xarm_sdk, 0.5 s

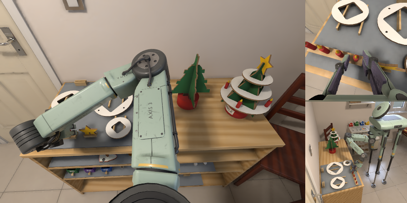R 597 341 60, 58 15 -80, 25 -97 0, 36. Base. Head -3 46. Camera 237 -4 595, 70 -3 -72, -5 -100 0
arm.set_servo_cartesian([596.5, 341.4, 59.9, 179.9, -36.9, 14.7])
arm.set_gripper_position(253)
base.move(0.0, 0.0, 0.0)
head.move(-2.9, 45.8)

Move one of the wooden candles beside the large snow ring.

arm.set_servo_cartesian([600.5, 342.4, 53.4, 180.0, -37.0, 14.8])
arm.set_gripper_position(62)
base.move(0.0, 0.2, 0.0)
